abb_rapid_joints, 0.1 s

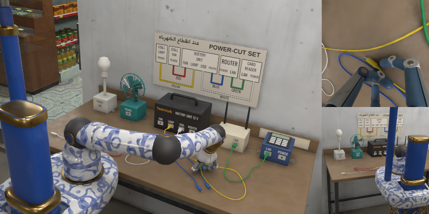R joints 92 81 75 92 120 -60 -57, 470 -307 8, 28 30 -91, -63 -66 -41, 28, tips 0 28 102, 17 9 133, -17 9 132. Torso joints 532. Base. Camera -708 -768 894, 78 45 -43, 52 -85 4
MoveAbsJ [91.5,81.4,75.4,91.6,119.6,-60.4,-56.7], vmax, fine, tool0;
g_MoveTo 28.2;
Set_thumb [0.0,28.0,102.3];
Set_index [16.7,9.5,132.6];
Set_middle [-16.7,9.4,132.2];
Set_torso [532.3];
Set_base [0.0,0.0,0.0];

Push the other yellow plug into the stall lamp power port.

MoveAbsJ [91.6,81.3,75.3,91.8,119.5,-60.2,-56.6], vmax, fine, tool0;
g_MoveTo 27.9;
Set_thumb [0.0,28.0,100.3];
Set_index [16.7,10.2,131.9];
Set_middle [-16.8,9.4,132.3];
Set_base [0.0,0.3,0.0];
